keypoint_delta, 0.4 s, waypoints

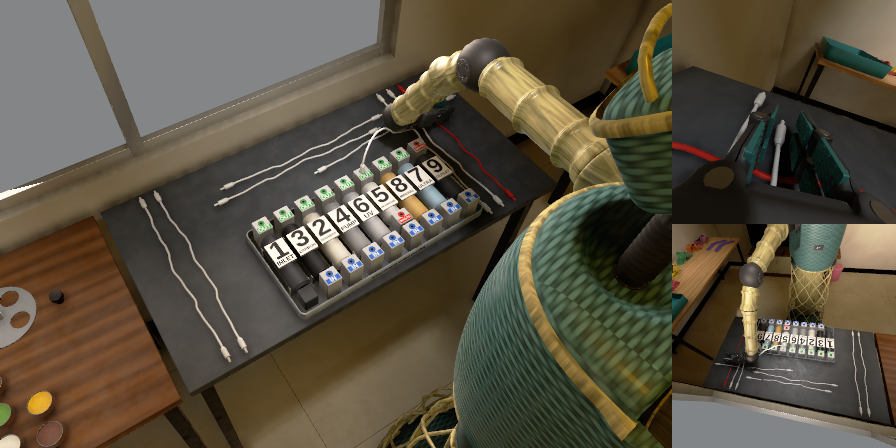R 371 1265 1351, 74 38 55, 60 0 -80, 27. Base. Camera 1295, 1 82 58, 100 -2 0

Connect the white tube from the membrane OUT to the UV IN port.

R502506501515501478483501521 B500500500
